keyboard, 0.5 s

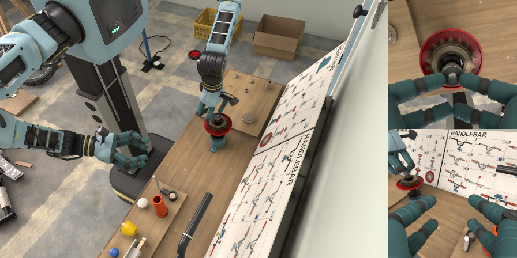R -196 694 448, 95 31 2, 2 0 -100, 39, tips 19 -28 131, 19 28 131, -19 28 131, -19 -28 131. L 17 750 628, -1 100 -1, -62 -2 -78, 13, tips 19 15 110, 19 -15 109, -19 -8 105, -19 8 105. Base. Camera 905, -5 80 60, 100 7 0

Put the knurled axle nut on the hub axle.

R> x1 L> d17 w3 e60 x13
